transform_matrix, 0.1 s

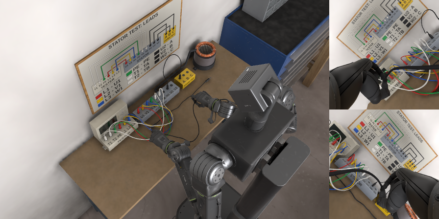R 404 -141 1013, 51 -5 -86, 86 8 51, 2, tips 15 28 91, 15 48 92, 5 37 53, -9 36 47, -18 35 42. L 404 146 1011, 50 4 -86, -86 7 -50, 2, tips 12 -29 90, 15 -48 92, 6 -38 53, -9 -36 47, -18 -35 43. Base. Camera -109 614 2383, 37 -38 -85, -72 -70 1
right matrix: -0.042 0.859 0.510 0.404 0.996 0.077 -0.049 -0.141 -0.081 0.506 -0.859 1.013; gripper: 0.002; thumb: 0.015 0.028 0.091; index: 0.015 0.048 0.092; middle: 0.005 0.037 0.053; ring: -0.009 0.036 0.047; little: -0.018 0.035 0.042
left matrix: -0.045 -0.862 0.505 0.404 -0.997 0.074 0.038 0.146 -0.070 -0.501 -0.863 1.011; gripper: 0.002; thumb: 0.012 -0.029 0.090; index: 0.015 -0.048 0.092; middle: 0.006 -0.038 0.053; ring: -0.009 -0.036 0.047; little: -0.018 -0.035 0.043
base: 0.000 0.000 0.000

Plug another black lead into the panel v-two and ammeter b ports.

right matrix: -0.042 0.859 0.510 0.404 0.996 0.077 -0.048 -0.142 -0.081 0.506 -0.859 1.012; gripper: 0.000; thumb: 0.016 0.037 0.086; index: 0.016 0.041 0.088; middle: 0.005 0.038 0.052
left matrix: -0.045 -0.863 0.504 0.404 -0.997 0.074 0.038 0.146 -0.070 -0.501 -0.863 1.011; gripper: 0.000; thumb: 0.016 -0.047 0.079; index: 0.019 -0.032 0.081; middle: 0.006 -0.037 0.054; ring: -0.009 -0.035 0.047
base: 0.004 -0.023 0.000
